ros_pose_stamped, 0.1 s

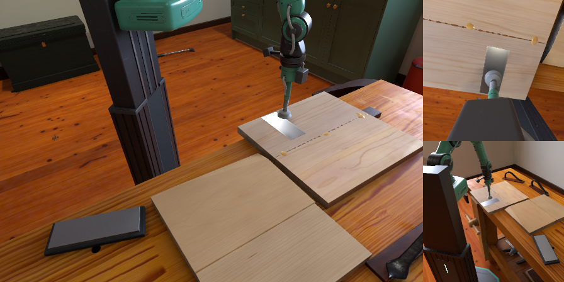R 468 -88 66, -1 -1 -100, -51 -86 1, 40. Camera 460 -851 566, -24 74 -63, 96 26 -6
pose: {position: {x: 0.4680, y: -0.0877, z: 0.0662}, orientation: {x: 0.964, y: -0.265, z: -0.005, w: 0.005}}
gripper: {position: 0.0400}

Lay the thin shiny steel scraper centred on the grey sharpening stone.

pose: {position: {x: 0.4674, y: -0.0877, z: 0.0629}, orientation: {x: 0.964, y: -0.265, z: -0.005, w: 0.006}}
